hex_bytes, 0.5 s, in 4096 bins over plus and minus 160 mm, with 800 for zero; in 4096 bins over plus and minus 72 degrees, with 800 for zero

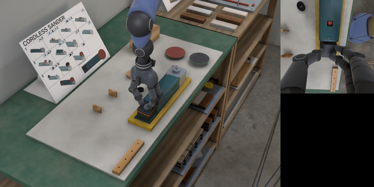R 14 1052 1237, 3 100 4, 86 0 -51, 21, tips 0 -18 178, 15 34 183, -15 16 178. Base. Camera 1158, 0 63 77, 100 0 0

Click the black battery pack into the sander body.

8057D081581A7A9800F9B800800800800800800800800800800800800
